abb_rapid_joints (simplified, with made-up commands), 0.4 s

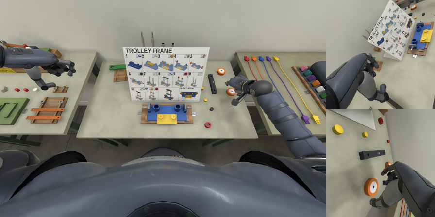R joints 2 53 -9 105 35 -51 -17, 530 -428 52, 25 -42 -87, 86 51 0, 49, tips 15 2 124, 15 91 125, 6 43 74, -10 40 66, -21 39 60. L joints 57 103 -47 127 112 -59 -16, 380 349 302, 0 0 -100, -76 64 0, 31, tips 16 -15 107, 16 -78 107, 6 -44 74, -10 -40 66, -21 -39 60. Torso joints 642. Base. Head 0 63. Camera 114 0 613, 45 0 -89, 0 -100 0
T_ROB_R: MoveAbsJ [2.3,53.2,-9.4,104.8,34.7,-51.3,-17.4], v10, fine, tool0;
T_ROB_R: g_MoveTo 49.5;
T_ROB_R: Set_thumb [15.3,2.5,124.1];
T_ROB_R: Set_index [15.2,90.6,125.3];
T_ROB_R: Set_middle [6.1,43.4,74.4];
T_ROB_R: Set_ring [-9.9,40.1,66.2];
T_ROB_R: Set_little [-21.4,39.2,59.6];
T_ROB_L: MoveAbsJ [57.4,103.3,-46.6,126.8,111.8,-59.0,-15.5], v10, fine, tool0;
T_ROB_L: g_MoveTo 30.5;
T_ROB_L: Set_thumb [15.8,-15.3,107.3];
T_ROB_L: Set_index [16.0,-77.8,107.4];
T_ROB_L: Set_middle [6.3,-43.8,74.4];
T_ROB_L: Set_ring [-9.8,-40.3,65.9];
T_ROB_L: Set_little [-21.4,-38.9,59.5];
Set_torso [641.8];
Set_base [0.0,0.0,0.0];
Set_head [-0.1,63.0];

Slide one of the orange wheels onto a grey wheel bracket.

T_ROB_R: MoveAbsJ [2.8,52.2,-9.8,103.6,32.8,-51.0,-17.0], v20, fine, tool0;
T_ROB_R: Set_thumb [15.3,2.3,124.0];
T_ROB_R: Set_index [15.3,90.3,125.0];
T_ROB_R: Set_middle [6.1,43.4,74.5];
T_ROB_R: Set_ring [-9.9,40.0,66.3];
T_ROB_R: Set_little [-21.4,38.5,59.1];
T_ROB_L: g_MoveTo 30.6;
T_ROB_L: Set_thumb [15.7,-15.2,107.5];
T_ROB_L: Set_index [16.5,-77.6,107.4];
T_ROB_L: Set_middle [6.3,-43.8,74.5];
T_ROB_L: Set_ring [-9.8,-40.2,65.6];
T_ROB_L: Set_little [-21.2,-38.9,59.5];
